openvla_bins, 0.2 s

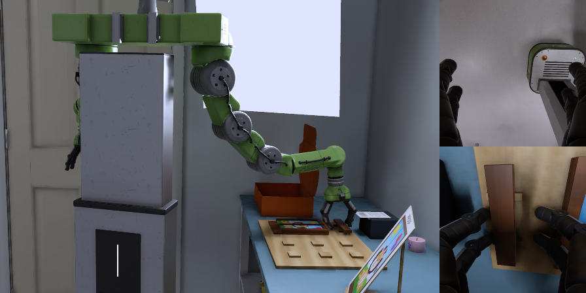R 451 289 1756, 12 98 15, -99 12 -2, 52, tips 18 -34 147, 18 34 147, -18 34 147, -18 -34 147. L -544 88 1896, -3 99 14, 97 6 -23, 126, tips 18 74 147, 18 -74 147, -18 -74 147, -18 74 147. Base. Camera 560, 3 -99 -14

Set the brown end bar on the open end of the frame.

128 128 128 128 128 128 78 128 135 128 128 121 128 128 121 128 128 135 128 128 128 128 128 128 128 255 128 128 128 128 128 128 128 128 128 128 128 128 128 128 128
